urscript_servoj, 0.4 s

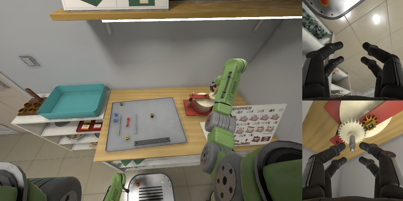R joints 29 31 37 53 39 -124 -37, 620 -523 1084, 28 -25 -93, 65 76 0, 28, tips 19 -22 147, 18 22 147, -18 22 146, -18 -22 147. L joints -2 -18 -12 72 146 58 147, 130 255 546, -9 24 -97, -83 51 21, 40, tips 18 28 147, 18 -28 147, -18 -28 147, -18 28 147. Torso joints 777. Base. Camera 109 -7 1619, 64 -4 -77, -7 -100 0
servoj([0.5108, 0.5430, 0.6458, 0.9321, 0.6749, -2.1618, -0.6477]) # right
rq_move(198) # right
set_thumb([0.019, -0.022, 0.147]) # right
set_index([0.018, 0.022, 0.147]) # right
set_middle([-0.018, 0.022, 0.146]) # right
set_ring([-0.018, -0.022, 0.147]) # right
servoj([-0.0332, -0.3144, -0.2130, 1.2628, 2.5561, 1.0102, 2.5609]) # left
rq_move(174) # left
set_thumb([0.018, 0.028, 0.147]) # left
set_index([0.018, -0.028, 0.147]) # left
set_middle([-0.018, -0.028, 0.147]) # left
set_ring([-0.018, 0.028, 0.147]) # left
set_torso([0.777])
set_base([0.000, 0.000, 0.0000])

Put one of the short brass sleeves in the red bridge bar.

servoj([0.4068, 0.3156, 0.9009, 1.0299, 0.8189, -2.4147, -0.4717]) # right
rq_move(190) # right
set_thumb([0.019, -0.024, 0.147]) # right
set_index([0.018, 0.024, 0.147]) # right
set_middle([-0.018, 0.024, 0.146]) # right
set_ring([-0.018, -0.024, 0.147]) # right
servoj([-0.0342, -0.3148, -0.2130, 1.2634, 2.5561, 1.0110, 2.5616]) # left
rq_move(175) # left
set_base([0.000, 0.000, -0.0002])
